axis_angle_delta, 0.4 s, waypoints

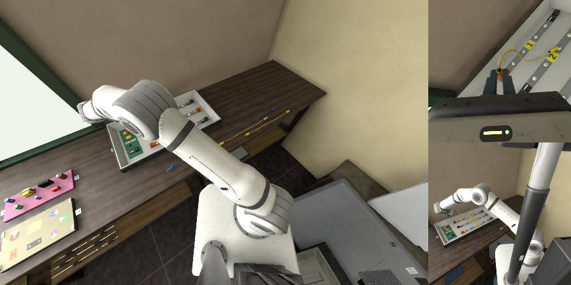R 497 605 157, 73 1 -69, -15 -97 -17, 11. Camera -7 153 686, 53 2 -85, 4 -100 0

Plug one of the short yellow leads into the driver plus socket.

position: -2.5 6.1 -7.0; rotation: -0.94 -0.31 -0.11 9.9; gripper: 0.0
